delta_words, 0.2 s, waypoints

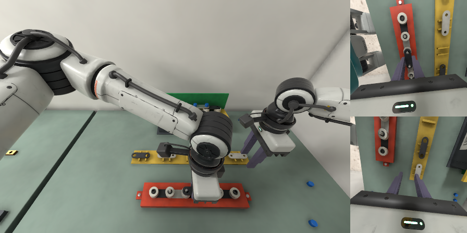R 255 412 235, 0 100 0, 0 0 100, 42. L 61 425 137, 0 100 0, 1 0 100, 23. Base. Camera 484, 0 68 74, 100 0 0

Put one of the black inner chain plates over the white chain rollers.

L down 6 tipaway 0 close 13 B500500500
